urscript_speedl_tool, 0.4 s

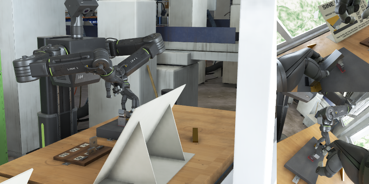R -106 350 1646, 3 100 5, 49 -6 87, 11, tips 15 22 91, 14 56 91, 6 36 62, -8 33 55, -18 33 50. L -48 440 1738, -14 93 -33, -86 5 51, 19, tips 11 -23 104, 17 -55 106, 3 -55 106, -11 -54 102, -22 -50 91. Base. Camera 525, 0 19 98, 100 1 0

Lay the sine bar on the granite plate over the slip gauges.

speedl(in_tool([0.000, 0.000, 0.000, 0.00, 0.00, 0.00]), a=5) # right
rq_move(218) # right
set_thumb([0.000, 0.000, 0.000]) # right
set_index([0.000, 0.000, 0.000]) # right
set_middle([0.000, 0.000, 0.000]) # right
set_ring([0.000, 0.000, 0.000]) # right
set_little([0.000, 0.000, 0.000]) # right
speedl(in_tool([-0.001, 0.001, 0.003, 0.00, 0.00, 0.00]), a=5) # left
rq_move(177) # left
set_thumb([-0.001, 0.066, 0.023]) # left
set_index([0.000, -0.034, 0.009]) # left
set_middle([-0.001, -0.024, 0.007]) # left
set_ring([0.000, -0.016, 0.003]) # left
set_little([0.001, -0.010, 0.000]) # left
set_base([0.000, 0.000, 0.000])
